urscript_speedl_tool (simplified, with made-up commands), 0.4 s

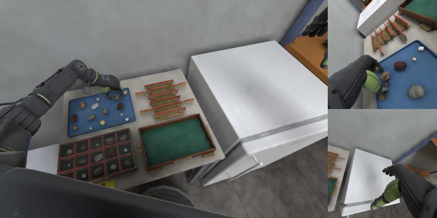R 344 216 315, 0 100 0, 20 0 98, 96, tips 15 -12 123, 21 106 124, 4 106 125, -13 107 122, -28 104 102. L -245 629 501, -1 100 0, -92 -1 -38, 26, tips 15 -18 125, 15 -75 126, 6 -44 74, -9 -40 66, -21 -39 59. Base. Head 12 56. Camera 659, 0 83 56, 100 0 0

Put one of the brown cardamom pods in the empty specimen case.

right: speedl(in_tool([0.000, 0.000, 0.000, 0.00, 0.00, 0.00]), a=5)
right: rq_move(0)
right: set_thumb([0.000, 0.000, 0.000])
right: set_index([0.000, 0.000, 0.000])
right: set_middle([0.000, 0.000, 0.000])
right: set_ring([0.000, 0.000, 0.000])
right: set_little([0.000, 0.000, 0.000])
left: speedl(in_tool([0.000, 0.000, 0.011, 0.00, 0.00, 0.00]), a=5)
left: rq_move(217)
left: set_thumb([0.000, -0.014, 0.000])
left: set_index([0.001, 0.019, 0.000])
left: set_middle([0.000, 0.000, 0.000])
left: set_ring([0.000, 0.000, 0.000])
left: set_little([0.000, 0.000, 0.000])
set_base([0.000, 0.000, 0.000])
set_head([0.00, 0.00])
